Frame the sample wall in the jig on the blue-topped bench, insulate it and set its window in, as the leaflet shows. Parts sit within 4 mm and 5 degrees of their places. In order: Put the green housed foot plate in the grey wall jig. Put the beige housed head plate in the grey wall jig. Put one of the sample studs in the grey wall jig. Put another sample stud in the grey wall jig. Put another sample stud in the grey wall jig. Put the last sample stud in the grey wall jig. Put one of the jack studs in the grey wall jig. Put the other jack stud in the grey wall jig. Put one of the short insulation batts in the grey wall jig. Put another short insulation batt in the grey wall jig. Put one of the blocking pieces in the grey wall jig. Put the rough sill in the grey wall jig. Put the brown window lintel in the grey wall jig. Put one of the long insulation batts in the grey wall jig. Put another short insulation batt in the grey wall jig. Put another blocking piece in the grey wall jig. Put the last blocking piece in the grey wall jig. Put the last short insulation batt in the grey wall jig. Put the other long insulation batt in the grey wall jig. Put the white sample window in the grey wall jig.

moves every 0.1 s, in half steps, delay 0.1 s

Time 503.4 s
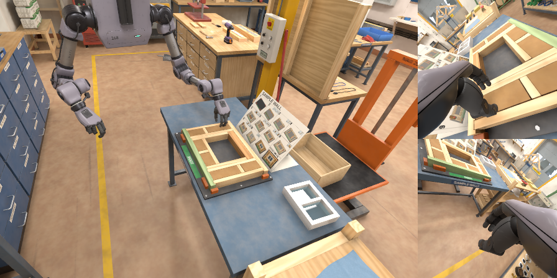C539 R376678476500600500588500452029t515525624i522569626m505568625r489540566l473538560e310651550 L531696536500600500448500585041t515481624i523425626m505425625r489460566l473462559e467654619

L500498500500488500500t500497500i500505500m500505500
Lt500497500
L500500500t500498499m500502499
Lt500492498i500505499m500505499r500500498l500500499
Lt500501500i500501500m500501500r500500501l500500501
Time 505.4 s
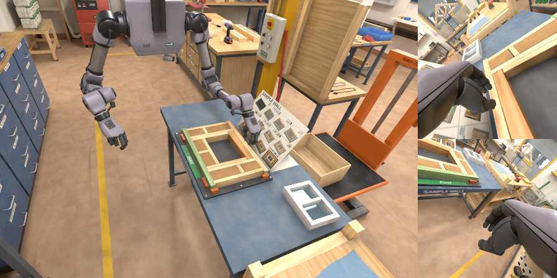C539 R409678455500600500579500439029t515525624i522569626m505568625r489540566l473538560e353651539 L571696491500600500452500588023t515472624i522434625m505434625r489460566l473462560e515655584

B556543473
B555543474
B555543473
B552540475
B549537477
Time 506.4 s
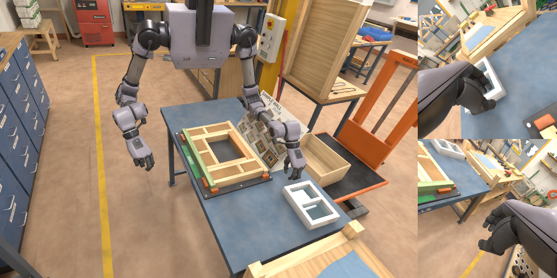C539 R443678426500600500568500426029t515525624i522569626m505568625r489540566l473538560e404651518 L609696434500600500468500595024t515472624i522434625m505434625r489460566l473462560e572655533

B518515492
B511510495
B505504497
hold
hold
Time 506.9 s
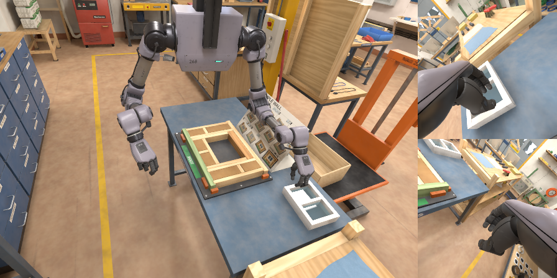C539 R448678421500600500566500425029t515525624i522569626m505568625r489540566l473538560e412651513 L614696424500600500470500595024t515472624i522434625m505434625r489460566l473462560e580655524

hold
hold
L517500483
L535500466
L557500447
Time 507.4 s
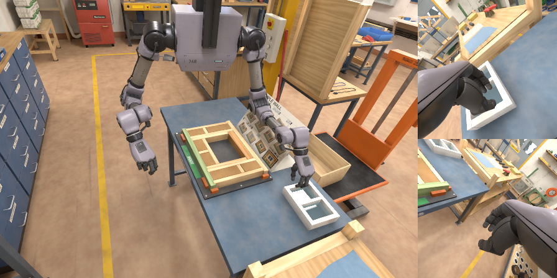C539 R448678421500600500566500424029t515525624i522569626m505568625r489540566l473538560e411651514 L616696422499600500470500595024t515472624i522434625m505434625r489460566l473462560e580655522

L567502440
L565510441
L552516451
L531526472
L513528490
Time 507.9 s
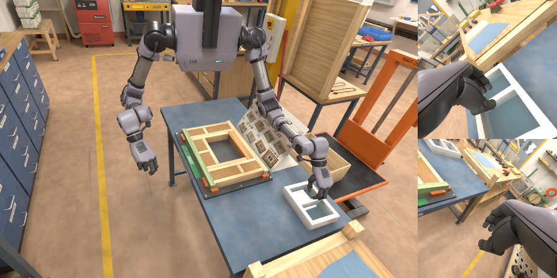C539 R448678421500600500566500424029t515525624i522569626m505568625r489540566l473538560e412651514 L631699408499600500470500596024t515472624i522434625m505434625r489460566l473462560e589647505

L500522500
hold
hold
hold
L500500500
hold
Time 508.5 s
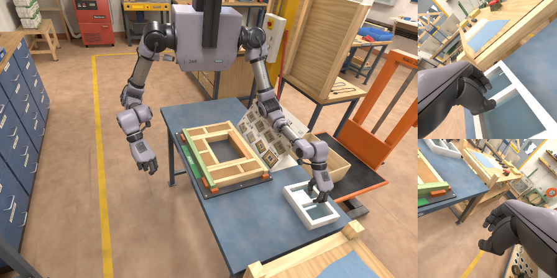C539 R448678421500600500566500424029t515525624i522569626m505568625r489540566l473538560e411651513 L632702408500600500470500595024t515472624i522434625m505434625r489460566l473462560e588647503

L500500500
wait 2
L498514501
L498528501
L500532500
L499526498
L499522498
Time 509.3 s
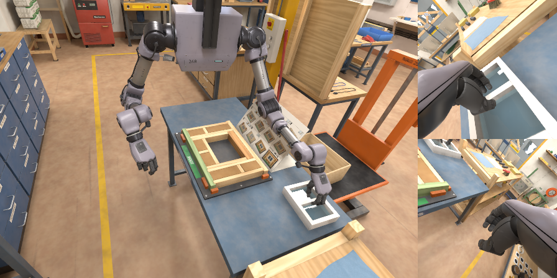C539 R448678421500600500566500424029t515525624i522569626m505568625r489540566l473538560e411651513 L632708408500600500470500596024t515472624i522434625m505434625r489460566l473462560e588646502

L500518500
L501510502
hold
hold
Lt500496500i500503500m500502500
Lt500495500i500504500m500504500
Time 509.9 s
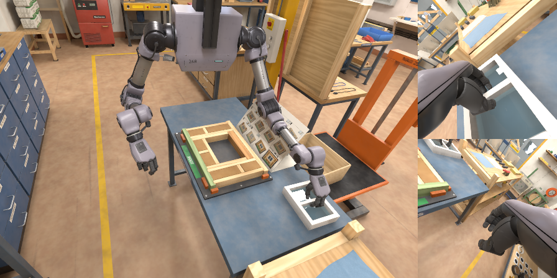C539 R448678421500600500566500424029t515525624i522569626m505568625r489540566l473538560e411651513 L632711408500600500470500596024t515472624i522434625m505434625r489460566l473462560e587646501

Lt500495500i500504500
Lt500496500i500504500m500504500
Lt500496500i500504500m500504500
Lt500496500i500504500m500504500
Lt499500500i500501500m500499500
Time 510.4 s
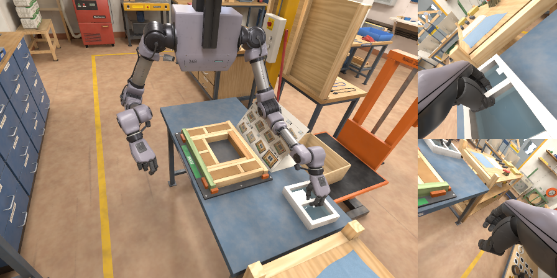C539 R448678421500600500566500424029t515525624i522569626m505568625r489540566l473538560e411651513 L632711408500600500470500596013t515467624i522439625m505438625r489460566l473462560e587646501

Lt501489496i500505498m500504498r500500499l500500499
L500502500t502478492i499510496m500509496r500500497l500500497
Lt503473488i499514494m500512494
L500492500m500512494r500500497l500500497
L500476500t504473488i499514495m500512494r500500497l500500498
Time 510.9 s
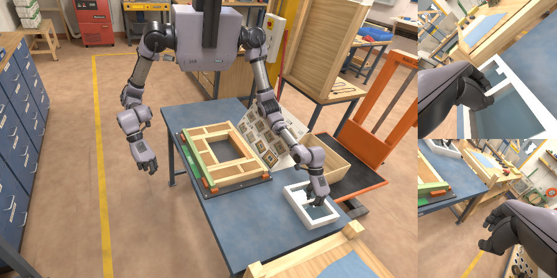C539 R448678421500600500566500425029t515525624i522569626m505568625r489540566l473538560e411651513 L631711408500600500470500596008t515464624i522441625m505440624r489460563l473462557e587646500

L501456497l500500498
L503438496r500500497l500500498
L501426497500498500500t504475489m500512495l500500498
L497424504t503476490r500499497l500499498
L482438517498498501500
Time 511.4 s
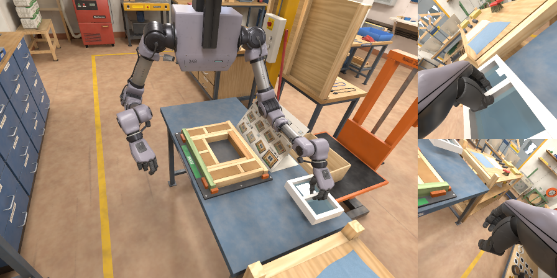C539 R448678421500600500566500425029t515525624i522569626m505568625r489540566l473538560e411651513 L631697408500600500469500595008t515464624i522440625m505440625r489460559l473462554e589647503

L462460537495496504500t503477491i499513495m500511495r500499498l500499498
L451478547494494505500t503478491r500499498
L454490543494494505500r500499499l500499498
L469496528495496504500t503479491m500510495r500499499
L487498510497498504500i499512495
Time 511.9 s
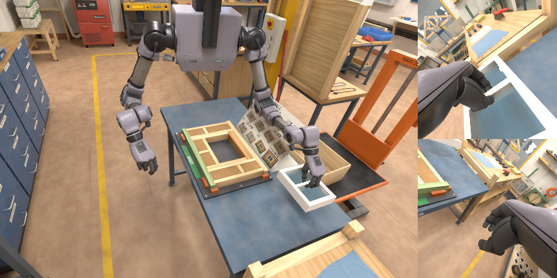C539 R448678421500600500566500425029t515525624i522569626m505568625r489540566l473538560e411651513 L621690418497600495465504594009t515464624i522440625m505440625r488458556l472460551e587652517

hold
hold
hold
Lt504477491m500511495
B500499500
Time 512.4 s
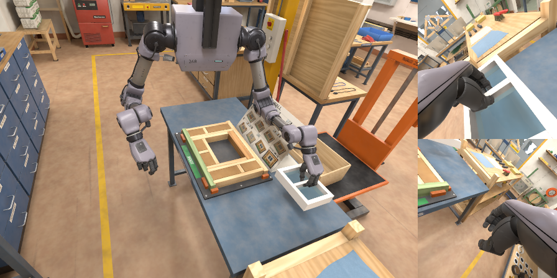C539 R448678421500600500566500424029t515525624i522569626m505568625r489540566l473538560e411651513 L620690418496600494465504594009t515464624i522441625m505441625r488457556l472460551e586652519

B501490500
B504476500
B507461499
B509452499
B508453499
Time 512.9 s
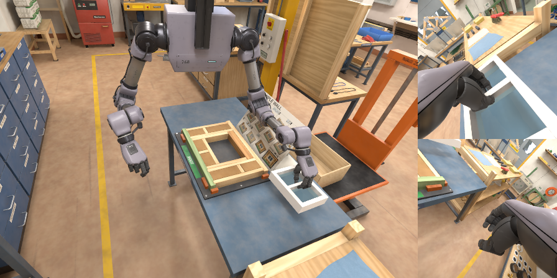C539 R437678417500600500565500424029t515525624i522569626m505568625r489540566l473538560e403651511 L610690414496600494465504594009t516464624i522440625m505441625r488457556l472460551e578652516

B506463499
B504479500
B499493500
Lt502478491m500510495 B492498500
B483494500
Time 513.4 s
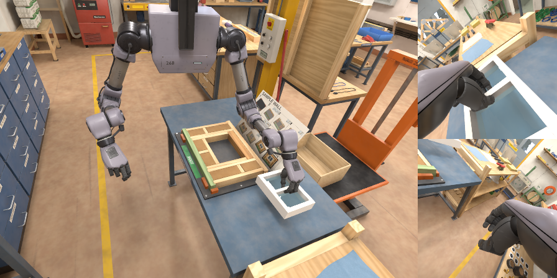C539 R423678412500600500565500424029t515525624i522569626m505568625r489540566l473538560e387651505 L595690408496600494465504594009t516464624i522440625m505441625r488457556l472460551e562652510

B474488500
B465483500
B458480500
B451477500
B445474500
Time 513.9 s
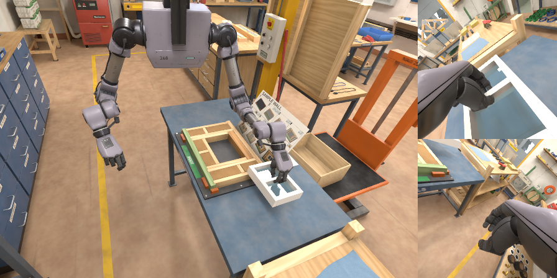C539 R413678428500600500565500424029t515525624i522569626m505568625r489540566l473538560e378651518 L586690424496600494465504594009t515464624i522440625m505441625r488457556l472460551e553652523

B443472500
B439470500
B438470500
B436470500
B438471500
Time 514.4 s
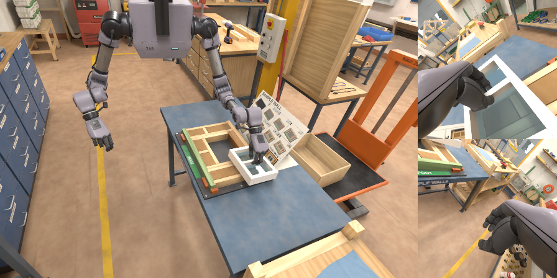C539 R392678457500600500565500424029t515525624i522569626m505568625r489540566l473538560e358651546 L564690453496600494465504594009t515464624i522440625m505441625r488457556l472460551e532652551

B442472500
B443472500
B449475500
B454478500
B463482500
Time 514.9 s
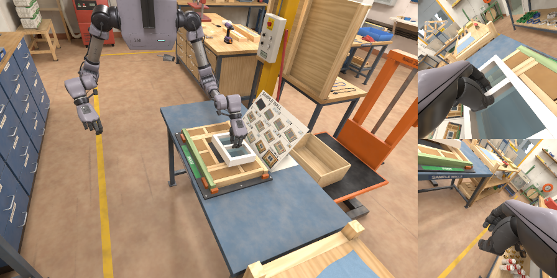C539 R371678484500600500565500424029t515525624i522569626m505568625r489540566l473538560e337651574 L544690481496600495465504594009t515464624i522440625m505441625r488457556l472460551e512652579

B469486500
B477490500
B487494500
hold
hold
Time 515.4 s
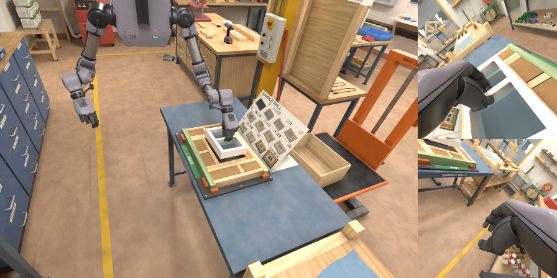C539 R364678495500600500565500424029t515525624i522569626m505568625r489540566l473538560e328651587 L536690492496600495465504594009t515464624i522440625m505441625r488457556l472460551e502652592

hold
hold
hold
hold
L502508504499502498500
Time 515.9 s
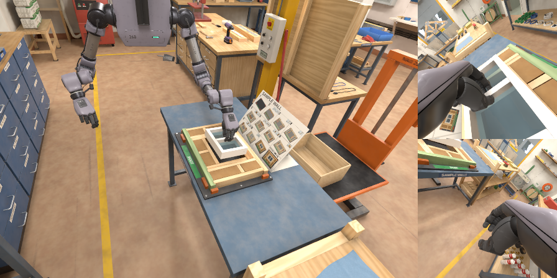C539 R364678494500600500565500424029t515525624i522569626m505568625r489540566l473538560e328651587 L536690491496600494465504594009t515464624i522440625m505441625r488457556l472460551e502652592

L499520507497504499500
L499520507
L501508502
L502506499
L502508499
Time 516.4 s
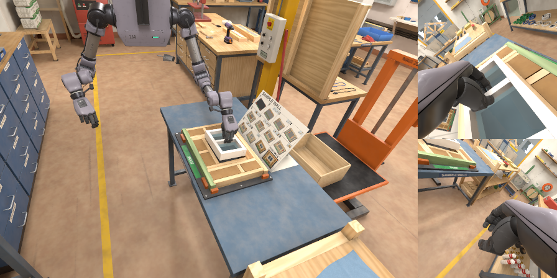C539 R364678495500600500565500424029t515525624i522569626m505568625r489540566l473538560e328651587 L536694492496600493467505594009t515464624i522440625m505441625r488457556l472460551e502653594

L502508504
L503504505
L504506505
L503510501
L500514500502502499500
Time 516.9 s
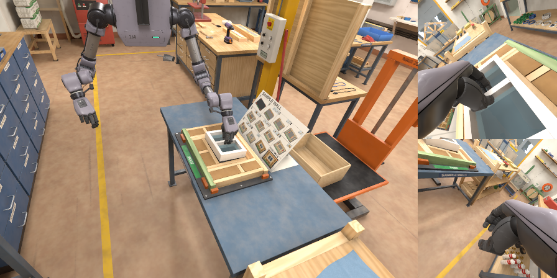C539 R364678494500600500565500424029t515525624i522569626m505568625r489540566l473538560e328651587 L537697493496600493467505594009t515464624i522440625m505440625r488457556l472460551e502653595

L497514499504502498500
L497508499504500498500t504478491m500512494
hold
hold
hold
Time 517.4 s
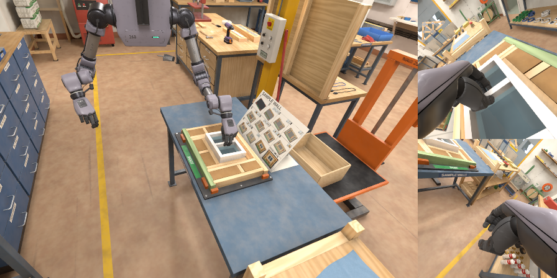C539 R364678495500600500565500424029t515525624i522569626m505568625r489540566l473538560e328651587 L537699493497600495468504595009t516464624i522440625m505441625r488457556l472460551e501653593

hold
hold
L502498499
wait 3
L502510499501500497500
L501524497503500496500
L497530495505500497500
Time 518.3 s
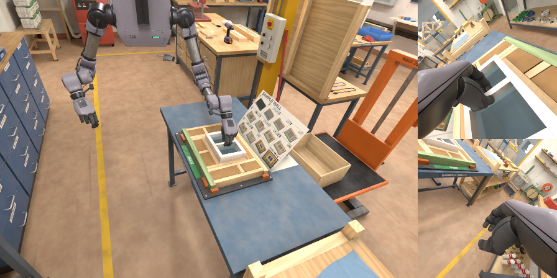C539 R364678495500600500565500424029t515525624i522569626m505568625r489540566l473538560e328651587 L537700493498600496468503595009t516464624i522440625m505441625r488457556l472460551e500653593

L499526494505498497500
L500518496
L500512500
hold
hold
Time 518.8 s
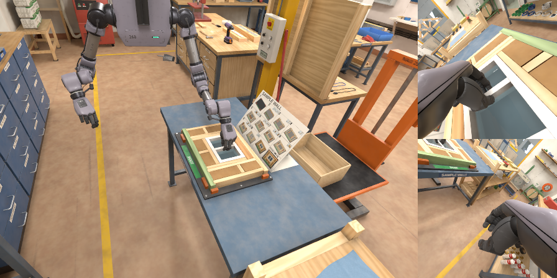C539 R364678495500600500565500424029t515525624i522569626m505568625r489540566l473538560e328651587 L537707492500600499467501594009t516464624i522440625m505441625r488457556l472460551e498653590

hold
L502502499t501488496i499507498m500506497
Lt500501500i500501500m500501500
L500502500i500499500m500499500
hold
Lt500499500i500498500m500498500
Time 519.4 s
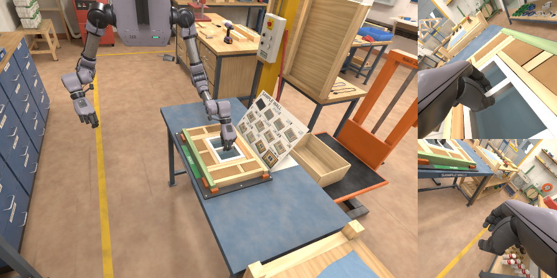C539 R364678494500600500565500424029t515525624i522569626m505568625r489540566l473538560e328651587 L537708492500600499467501594012t515466624i522439625m505440625r488457556l472460551e498653590

Lt500500499
L500492500t500505500i500495500m500495500r500500501
L500478500t500507500r500502505l500501504
L500454500502502499500t500505500r500501505l500501505
L500438500i500499500r500501505l500501505
L500454500502500499500r500501505l500501505
